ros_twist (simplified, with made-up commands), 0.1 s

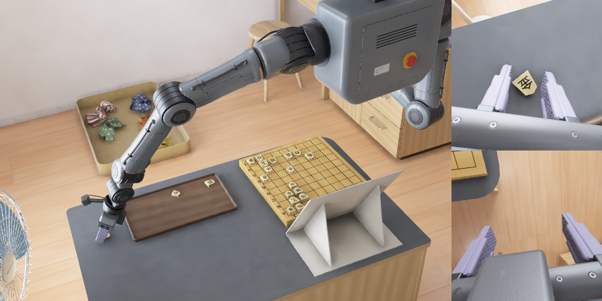R 376 -168 194, 25 21 -95, 97 -3 25, 94. L 259 815 21, 24 37 -90, 84 -54 0, 42. Base. Camera -1150 994 1305, 74 -33 -59, -45 -89 -7

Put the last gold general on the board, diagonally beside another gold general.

right_twist: {linear: {x: 0.000, y: 0.000, z: 0.000}, angular: {x: 0.00, y: 0.00, z: 0.00}}
right_gripper: {position: 0.094}
left_twist: {linear: {x: -0.001, y: 0.002, z: -0.008}, angular: {x: 0.00, y: 0.00, z: 0.00}}
left_gripper: {position: 0.028}
cmd_vel: {linear: {x: 0.000, y: 0.000}, angular: {z: 0.00}}
